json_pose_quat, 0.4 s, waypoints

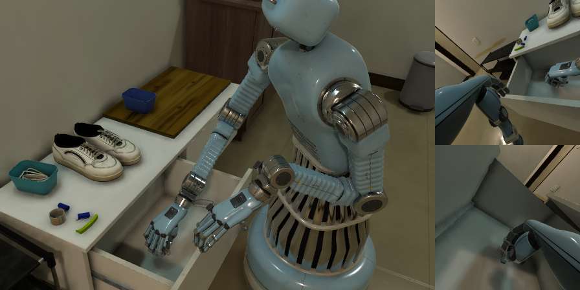R 532 -102 238, 0 0 -100, 87 50 0, 10, tips 16 74 126, 25 101 128, 7 100 128, -11 97 123, -27 98 106. L 417 101 483, -14 0 -99, -99 0 14, 108, tips 16 -23 126, 25 -155 127, 6 -155 127, -11 -156 122, -28 -156 103. Camera 744 780 1296, -33 -76 -56, -93 35 6
{"right": {"position": [0.532, -0.102, 0.238], "rotation": [0.000, -0.500, -0.866, 0.001], "gripper": 0.010, "thumb": [0.016, 0.074, 0.126], "index": [0.025, 0.101, 0.128], "middle": [0.007, 0.100, 0.128], "ring": [-0.011, 0.097, 0.123], "little": [-0.027, 0.098, 0.106]}, "left": {"position": [0.417, 0.101, 0.483], "rotation": [0.047, 0.705, -0.706, -0.050], "gripper": 0.108, "thumb": [0.016, -0.023, 0.126], "index": [0.025, -0.155, 0.127], "middle": [0.006, -0.155, 0.127], "ring": [-0.011, -0.156, 0.122], "little": [-0.028, -0.156, 0.103]}}

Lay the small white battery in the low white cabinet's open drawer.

{"right": {"position": [0.533, -0.101, 0.195], "rotation": [-0.001, -0.502, -0.865, 0.001], "gripper": 0.000, "thumb": [0.016, 0.078, 0.125], "index": [0.024, 0.099, 0.127], "middle": [0.006, 0.098, 0.127], "ring": [-0.011, 0.098, 0.123], "little": [-0.027, 0.097, 0.106]}, "left": {"rotation": [0.048, 0.705, -0.706, -0.050]}}
